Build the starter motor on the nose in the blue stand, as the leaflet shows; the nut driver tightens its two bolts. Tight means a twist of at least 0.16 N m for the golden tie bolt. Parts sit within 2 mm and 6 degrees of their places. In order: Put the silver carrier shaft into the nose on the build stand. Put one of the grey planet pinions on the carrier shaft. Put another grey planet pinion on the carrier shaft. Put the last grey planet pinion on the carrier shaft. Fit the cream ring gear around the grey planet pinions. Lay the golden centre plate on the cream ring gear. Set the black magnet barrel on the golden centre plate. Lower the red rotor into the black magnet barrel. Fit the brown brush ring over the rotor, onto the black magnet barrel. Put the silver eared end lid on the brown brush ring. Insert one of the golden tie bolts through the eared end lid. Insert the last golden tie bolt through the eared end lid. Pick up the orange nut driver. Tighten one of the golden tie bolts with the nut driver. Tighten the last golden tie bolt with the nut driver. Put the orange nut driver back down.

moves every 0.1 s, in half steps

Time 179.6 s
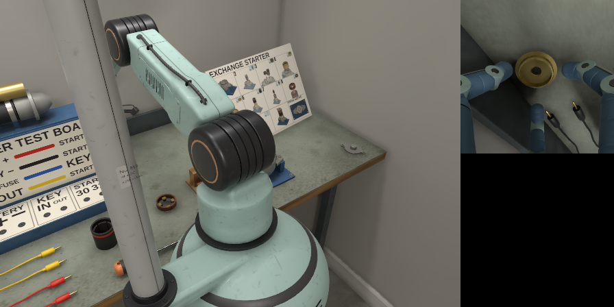C536 R396677513495600503456501410062t500461646i534520646m466520646e445571453

R498526506502500501500
R499522502
R500514500
R500508500
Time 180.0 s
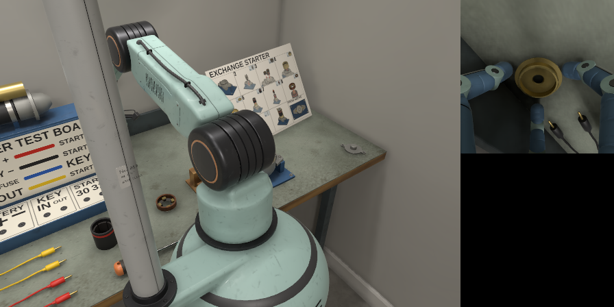C536 R396682514495600504456501410062t500461646i534520646m466520646e445575454

hold
hold
Rt500505500i496498500m504498500
hold
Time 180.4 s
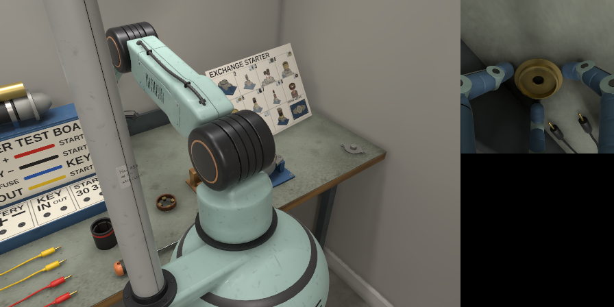C536 R396683514495600504456501410058t500463646i532519646m468519646e445575454

Rt500505500i496498500m504498500
Rt500505500i496497500m504498500
Rt500505500i496497500m504498500
Rt500505500i496498500m504498500
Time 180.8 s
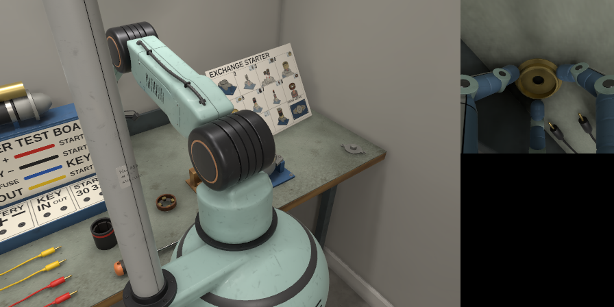C536 R396683514495600504456501410047t500469646i528516647m472516646e445575454

Rt500505500i496498500m504498500
Rt500499500i496498500m504497500
R500502500t500502499i498498499m502498499
Rt500506498i493495497m507496497
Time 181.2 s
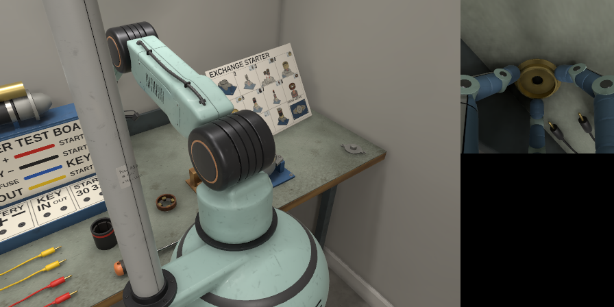C536 R396683514495600504456501410044t500470647i527515647m474515647e445575454

R500500500
R502486501m506497498
R506468500500502500500
R520450496498504499500t500504499i494497498m505497499
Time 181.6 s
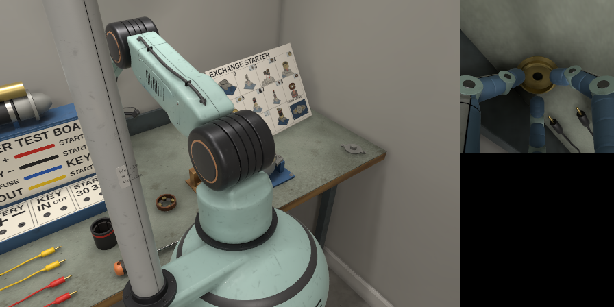C536 R397678514495600504455501410032t500476645i521512644m479512644e445572454

R538438492499506498500t500504499i495498499m505497499
R551432490497508497500t500501501i501501502m500500502
R538454492t500501502i501500503m500500503
Rt500501502i500500502m500500502
